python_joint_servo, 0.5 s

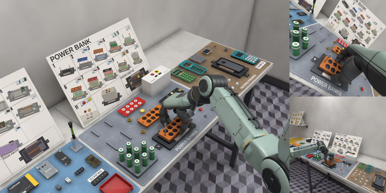R joints 18 -4 101 19 -65 -30, 529 -66 860, -1 2 -100, 99 16 -1, 47, tips 19 22 149, 31 88 150, 8 89 149, -13 51 67. Torso joints 780. Base. Camera -53 497 1665, 62 -46 -64, -62 -79 -3
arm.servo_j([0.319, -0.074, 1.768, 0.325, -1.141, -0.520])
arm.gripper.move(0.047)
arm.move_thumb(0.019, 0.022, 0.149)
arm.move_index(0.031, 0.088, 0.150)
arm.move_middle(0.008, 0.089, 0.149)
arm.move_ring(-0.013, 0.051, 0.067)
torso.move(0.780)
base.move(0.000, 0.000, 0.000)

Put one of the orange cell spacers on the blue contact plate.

arm.servo_j([0.318, -0.074, 1.769, 0.325, -1.139, -0.520])
arm.gripper.move(0.050)
arm.move_thumb(0.019, 0.021, 0.149)
arm.move_index(0.031, 0.089, 0.150)
arm.move_middle(0.008, 0.090, 0.149)
arm.move_ring(-0.013, 0.050, 0.068)
